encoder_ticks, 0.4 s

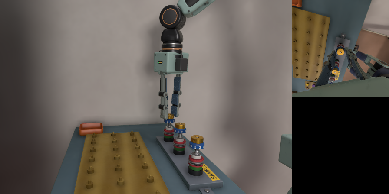R joints 59 15 22 111 -7 55 -153, 360 -272 967, 0 0 -100, -87 -49 0, 36. Torso joints 304. Base. Camera 568 377 1125, -19 -97 -17, -98 20 1
2717,2220,2298,3310,1974,2676,305,36,304,0,0,2048

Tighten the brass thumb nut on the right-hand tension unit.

2731,2222,2314,3309,1968,2677,192,17,304,0,0,2048
